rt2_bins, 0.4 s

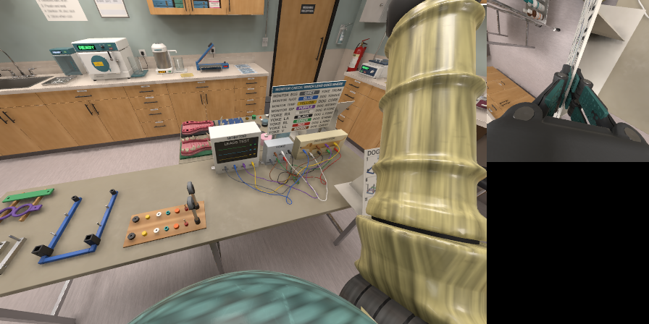R 466 -818 1102, -53 3 -85, 85 -5 -53, 3. Base. Head -16 42. Camera 132 -22 1515, 71 -21 -67, -28 -96 0

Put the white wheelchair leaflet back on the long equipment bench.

0 132 125 96 127 124 132 255 128 128 128 128 128
